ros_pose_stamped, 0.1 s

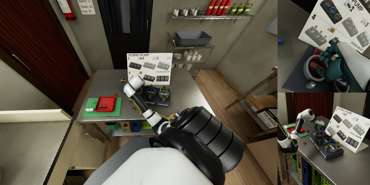R 462 -389 107, 6 -6 -100, 64 -76 8, 23, tips 15 28 124, 24 66 125, 6 65 125, -10 40 66, -21 39 59. Base. Head -40 50. Camera 50 -54 682, 49 -41 -77, -64 -77 0
pose: {position: {x: 0.4624, y: -0.3890, z: 0.1065}, orientation: {x: 0.939, y: 0.342, z: 0.016, w: 0.039}}
gripper: {position: 0.0225}
thumb: {thumb_x: 0.0153, thumb_y: 0.0281, thumb_z: 0.1242}
index: {index_x: 0.0236, index_y: 0.0657, index_z: 0.1253}
middle: {middle_x: 0.0061, middle_y: 0.0655, middle_z: 0.1250}
ring: {ring_x: -0.0097, ring_y: 0.0401, ring_z: 0.0659}
little: {little_x: -0.0210, little_y: 0.0393, little_z: 0.0593}
base: {forward: 0.0000, left: 0.0000, turn_left: 0.000}
head: {pan: -0.698, tilt: 0.872}

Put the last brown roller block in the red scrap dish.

pose: {position: {x: 0.4626, y: -0.3887, z: 0.0873}, orientation: {x: 0.937, y: 0.346, z: 0.017, w: 0.043}}
thumb: {thumb_x: 0.0153, thumb_y: 0.0278, thumb_z: 0.1243}
index: {index_x: 0.0232, index_y: 0.0661, index_z: 0.1253}
middle: {middle_x: 0.0061, middle_y: 0.0658, middle_z: 0.1249}
ring: {ring_x: -0.0098, ring_y: 0.0405, ring_z: 0.0656}
little: {little_x: -0.0207, little_y: 0.0393, little_z: 0.0592}
